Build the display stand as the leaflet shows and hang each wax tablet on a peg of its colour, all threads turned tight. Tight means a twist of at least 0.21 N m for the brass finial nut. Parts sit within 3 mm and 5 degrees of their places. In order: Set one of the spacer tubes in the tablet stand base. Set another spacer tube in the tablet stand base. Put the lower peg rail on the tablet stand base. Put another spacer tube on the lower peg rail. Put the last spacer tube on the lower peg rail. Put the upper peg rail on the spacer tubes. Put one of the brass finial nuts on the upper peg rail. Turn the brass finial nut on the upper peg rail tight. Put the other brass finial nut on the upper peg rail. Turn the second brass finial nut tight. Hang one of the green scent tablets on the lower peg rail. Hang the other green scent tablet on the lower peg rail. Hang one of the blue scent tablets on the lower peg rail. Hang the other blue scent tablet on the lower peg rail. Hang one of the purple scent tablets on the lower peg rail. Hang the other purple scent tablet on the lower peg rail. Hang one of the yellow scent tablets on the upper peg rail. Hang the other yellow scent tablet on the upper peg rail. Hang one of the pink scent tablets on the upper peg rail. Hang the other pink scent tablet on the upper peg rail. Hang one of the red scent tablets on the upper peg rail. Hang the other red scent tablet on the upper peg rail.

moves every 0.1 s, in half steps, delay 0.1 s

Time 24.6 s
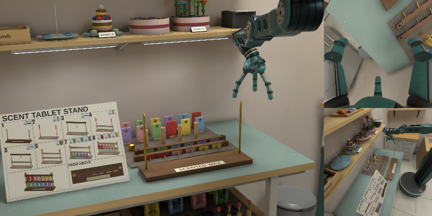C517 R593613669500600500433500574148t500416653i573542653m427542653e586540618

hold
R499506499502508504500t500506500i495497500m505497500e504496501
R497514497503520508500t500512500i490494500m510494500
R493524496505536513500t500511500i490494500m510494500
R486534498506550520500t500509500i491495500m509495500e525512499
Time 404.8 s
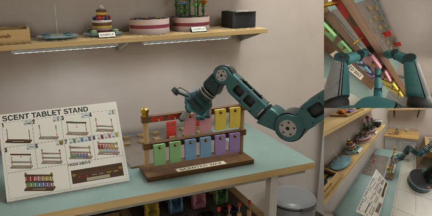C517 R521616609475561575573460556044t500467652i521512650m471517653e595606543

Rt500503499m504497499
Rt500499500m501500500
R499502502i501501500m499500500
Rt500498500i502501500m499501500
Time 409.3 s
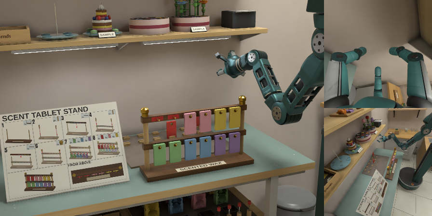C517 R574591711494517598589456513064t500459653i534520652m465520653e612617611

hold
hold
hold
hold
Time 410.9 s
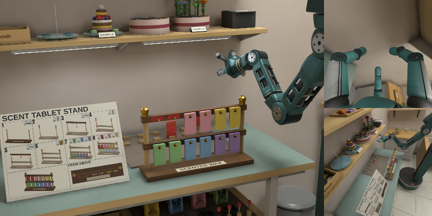C517 R575592712494517598589456513064t500459653i534520652m465520653e612617611

hold
hold
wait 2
R486516505497496500500
R470534510493492498500
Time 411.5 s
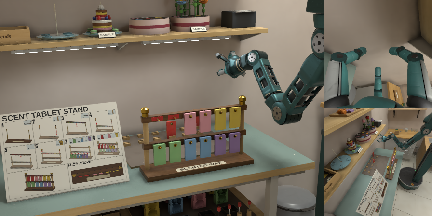C517 R575592712494517598589456513064t500459653i534520652m465520653e612617611

R452558515489488495500
R435578520485484493500
R425590523482480493500
R423592524482480493500
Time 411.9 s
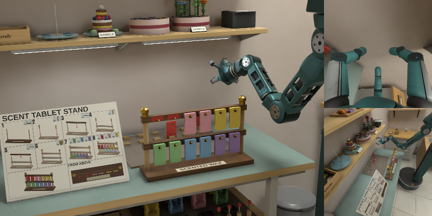C517 R565604715487525596586455524064t500459653i534520652m465520653e610615612

R423592524482480493500
R424592521482480493500
R433588520482480493500
R440584517485482493500
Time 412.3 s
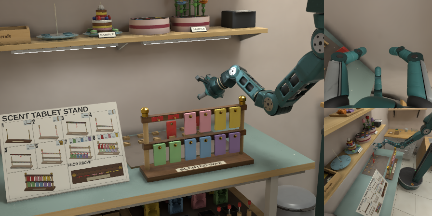C517 R547625720475538589579455542064t500459653i534520652m465520653e604609618

R458568511488488494500
R476550505492492496500
R488528501496496498500
hold
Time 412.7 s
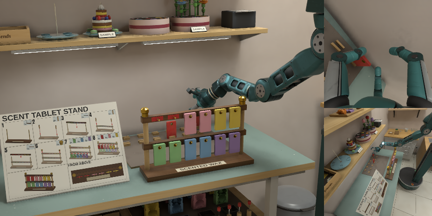C517 R538640723469547583572455553064t500459653i534520652m465520653e598598626

R500500500
hold
hold
R503514500501500502500
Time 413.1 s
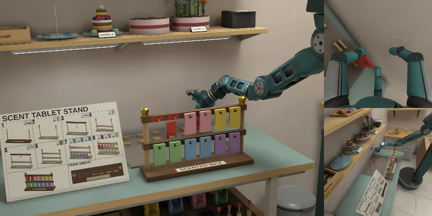C517 R537642723468548582572456553064t500459653i534520652m465520653e598597627

R503530500505500504500
R503538500507500502500
R500534500507500502500t500503500i499499500m502499500
R500520500t500506500i496498500m505497500
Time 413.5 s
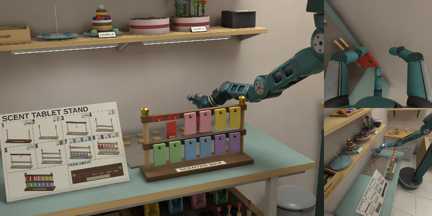C517 R537647723468545583573455552064t500459653i534520652m465520653e598596627

R500508500
Rt500506500i496498500m505497500
Ri496498500m504498500
Rt500504499i497498499m504498499
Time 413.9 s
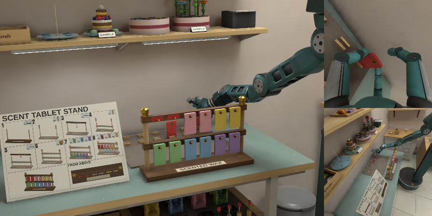C517 R537650723467543584573455551054t500465653i531518652m469518653e597594628

Rt500506498i493496498m509495497
Rt500507497m510495496
R500498500t500508497i493496498m511494496
R500484500497500500500t500508498m510494497
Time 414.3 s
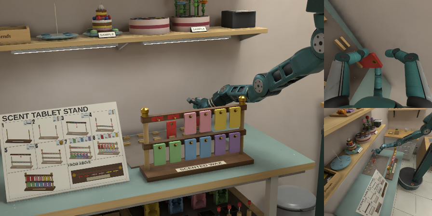C517 R537650723467543584573455551047t500467652i524514651m471517652e597594628

R499468498493500498500
R502452486492496499500
R506438471490492500500
R513434451490490500500
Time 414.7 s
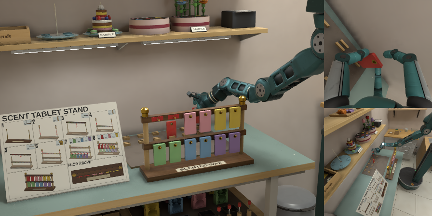C517 R537642721466548581571457555044t500467653i521512650m471517652e599598626

R518432433491488501500
R519434417492486503500
R516430404495488504500i501500500m509495497
R514428393494490502500
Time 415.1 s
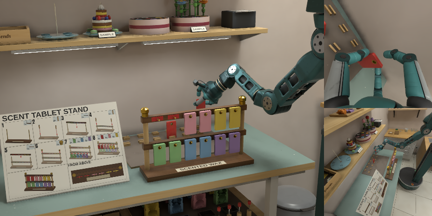C517 R541627705458552575567462564044t500467653i521512650m471517652e604609618

R509430387496490501500
R505436385497490500500
R501440383499494498500
R493442382
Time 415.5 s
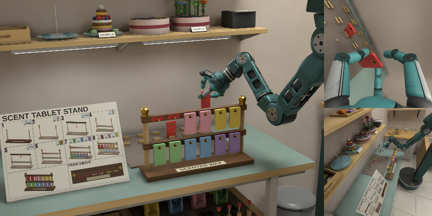C517 R544612680454554570562463569045t500467653i521512650m471517652e606617608

R485442382503502500500
R477442381504506502500
R470442381502510506500
R464444383501514512500
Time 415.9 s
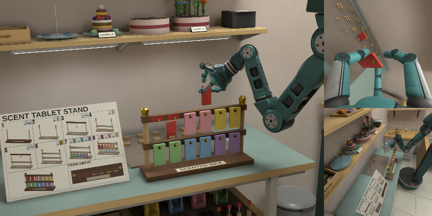C517 R541600654456552573565462566045t500467653i521512650m471517652e601620600

R461448382499518518500
R458456382494518522500
R457464380491516521500
R453478378490516520500
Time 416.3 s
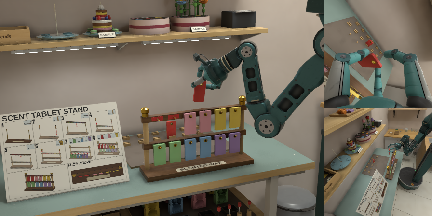C517 R532589629459549577578474558045t500467653i521512650m471517652e590619587

R450500381491514514500
R447526387494508502500
R445556401502502489500
R444580424510498480500
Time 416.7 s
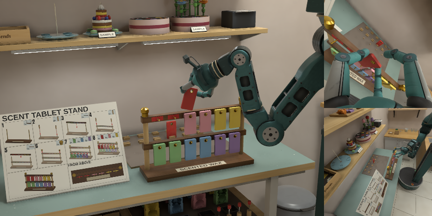C517 R521592603463551578584482552045t500467653i521512650m471517652e584619568

R445596456518496474500
R453592483523496473500
R465568506520496480500
R479540515513498488500
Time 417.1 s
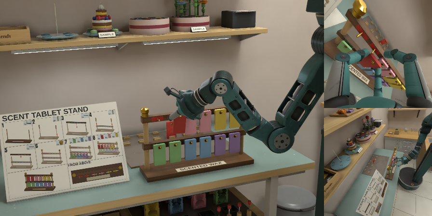C517 R510611595471545584577459548045t500467653i521512650m471517652e589622560

R493516510
hold
hold
R499498508496498498500
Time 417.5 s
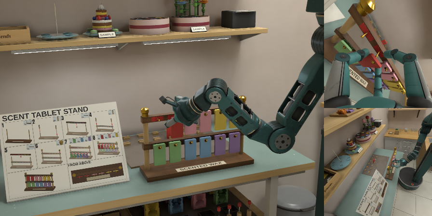C517 R509614597472543586576455547045t500467653i521512650m471517652e589623560

R495498516493498498500
R491500524
R490500527497500500500
R491502521
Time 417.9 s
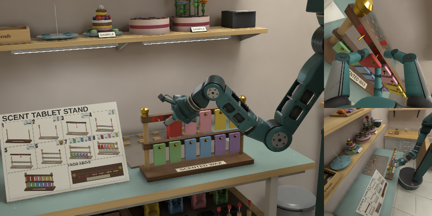C517 R507614601472546584575455549045t500467653i521512650m471517652e588622562

R493502515
R496502508
hold
hold
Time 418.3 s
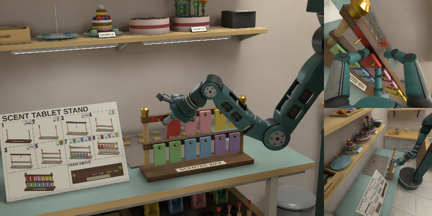C517 R506614603472546584575456549045t500467653i521512650m470517652e587621564

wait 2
R499500506
Rt500506498m508496498
R498500507t500502500m503499500
Rt500499500m499500500
Ri501501500m499501500
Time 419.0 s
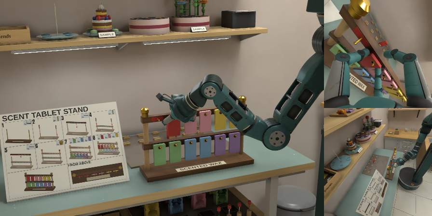C517 R506614603472546584575456549045t500467653i521512650m470517652e587621564

Rt500498500i502501500m498501500
Rt500498499i503502500m498501500
Rt500497500m497502501
Ri502501500
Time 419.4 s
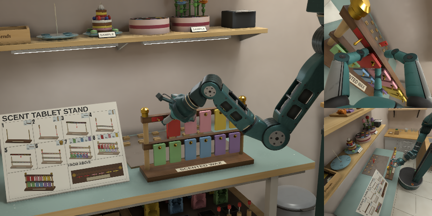C517 R506614603472546584575456549049t500465653i523513650m469518651e587621564

R502498503m497502501
R508490487m496502501
R512478469t500498500i504502501m494503501
R516466458t500497500i508504502
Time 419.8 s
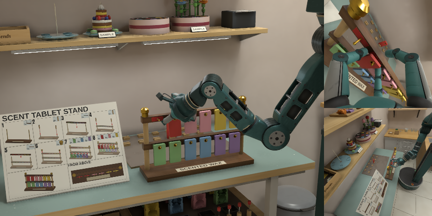C517 R506613602472546584575456549053t500463653i525514650m467519652e587621563

R517458463497500500500i508505502m498501500
R508458494490502497500i507504502m501499500
R500462537486504495500
R493472582486504495500
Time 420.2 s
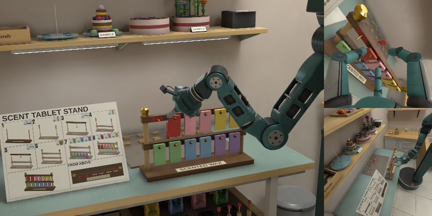C517 R509605596472549583575457550063t500460653i532519652m463521652e582618561

R490486611488504494500
R489502624490502493500
R491516626489502491500
R491530626489500488500
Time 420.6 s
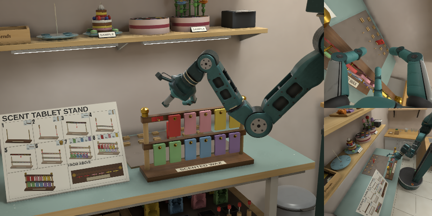C517 R507602618477558579574458552064t500460653i534520653m465520653e575612574

R489542624488496487500
R489554620488494487500
R489560617486494488500
R491560616485496489500
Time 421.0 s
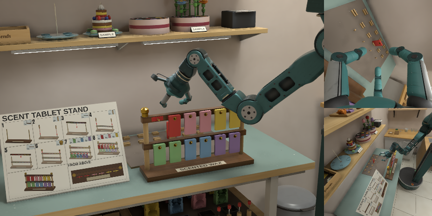C517 R505611645482567573569456557064t500460653i534520653m465520653e574606591

R491558613487496492500
R493558609490496497500
R496554602492496499500
R499554593494496505500
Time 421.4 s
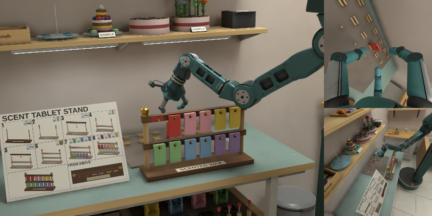C517 R504624670485575565565457563064t500460653i534520653m465520653e573596606

R502556580497496510500
R506556570499498513500
R505548551501498514500
R504540532502500513500
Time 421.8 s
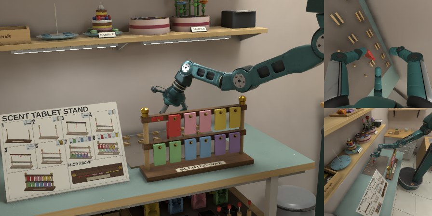C517 R504636688481576562566463566064t500460653i534520653m465520653e574585618

R502522513
R498506501
hold
hold
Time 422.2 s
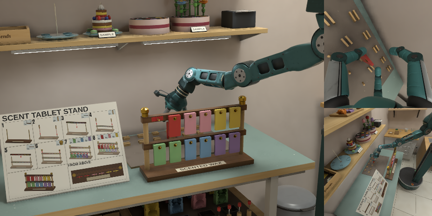C517 R505642693476574563568467565064t500460653i534520653m465520653e576582621

hold
R500502500
R502518499501500502500
R502532496504500502500
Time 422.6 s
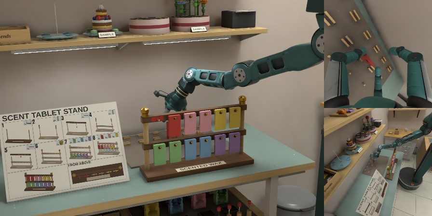C517 R505642692476574563568466565064t500460653i534520653m465520653e575582621

R502540496507500502500
R500534497507500502500t500503500i497498500m503499500
R502520499t500505500i495497500m504497500
Rt500505500
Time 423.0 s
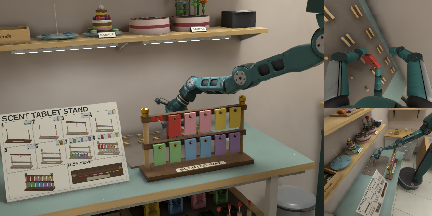C517 R505650692475571566569465564061t500461653i533519653m466520653e576584620

Rt500506500i495497500m504497500
Rm504497500
Rt500503499i497498499m504498499
Rt500505498i493496497m508495497
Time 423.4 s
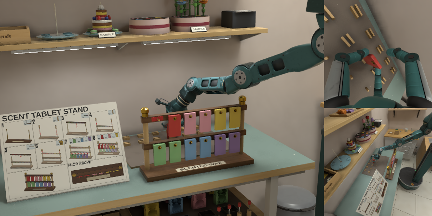C517 R505650692475571566569465564051t500466653i528516653m469518653e576584620

Rt500506498i493496497m509495497
R500496500t500508498i493496498m509495497
R500482500497500500500
R499466498492500499500i498499500
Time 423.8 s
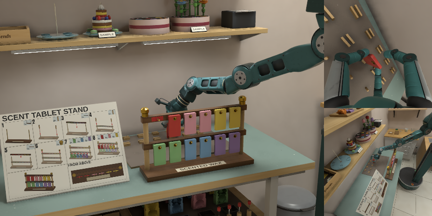C517 R505649692475571566568465564044t500467652i521512650m471517652e576584620

R495442486486500495500
R492424469484502492500
R490418443484504492500
R489416421485506493500
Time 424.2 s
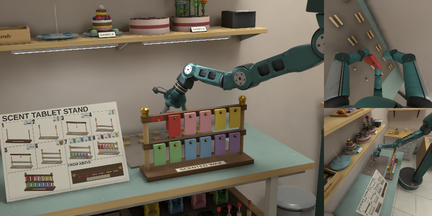C517 R504636687478578558568469567043t500467652i519511650m470517652e575584619

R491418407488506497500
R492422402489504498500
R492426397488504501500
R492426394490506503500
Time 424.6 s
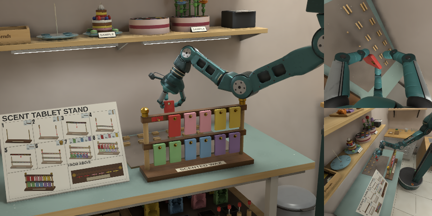C517 R502618666482584552569474567043t500467652i519511650m470517652e573590611

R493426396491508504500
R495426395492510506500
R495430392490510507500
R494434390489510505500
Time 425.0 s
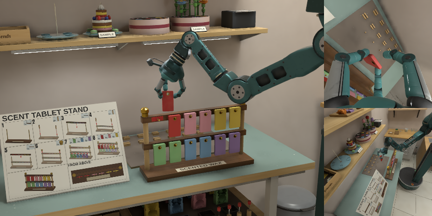C517 R501602643481586547574481564043t500467652i519511650m470517652e568593603

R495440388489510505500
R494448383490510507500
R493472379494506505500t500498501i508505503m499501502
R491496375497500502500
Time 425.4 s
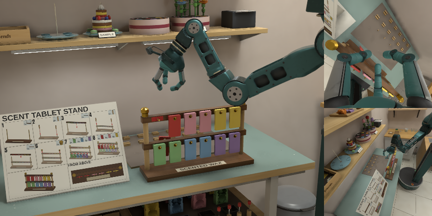C517 R500590618480588543580489560033t500474651i520511650m478513650e562591592

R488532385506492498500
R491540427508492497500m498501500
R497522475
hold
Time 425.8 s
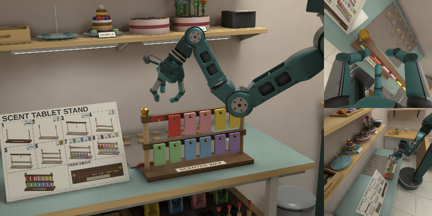C517 R498595598479587545577487562046t500469652i527516653m473516653e561596577

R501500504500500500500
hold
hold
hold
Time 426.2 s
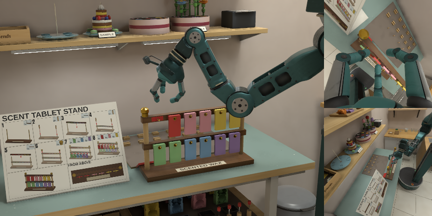C517 R498595599479587545577487562046t500469652i527516653m473516652e561597577

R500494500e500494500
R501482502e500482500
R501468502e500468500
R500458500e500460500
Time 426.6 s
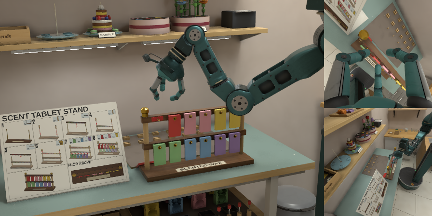C517 R498592599479587545577487562046t500469652i527516653m473516652e561595577

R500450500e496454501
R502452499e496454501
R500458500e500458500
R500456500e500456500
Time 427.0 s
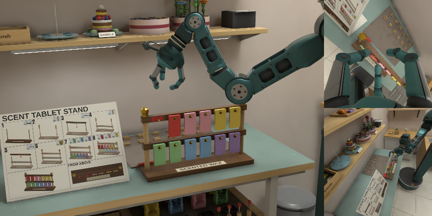C517 R498582599479587545577487562046t500469652i527516653m473516652e560585577

R500456500e500458500
R500458500e500458500
R500460500e500460500
R500462500e502462499
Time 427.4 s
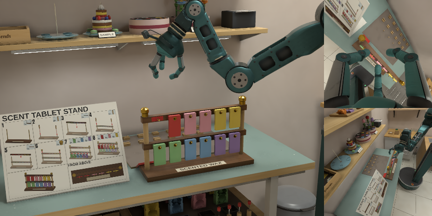C517 R498573599479587545577487562046t500469652i527516653m473516652e560576577

R500460500e500460500
R500460500e500460500
R503462500e500462500
R503462500e500462500
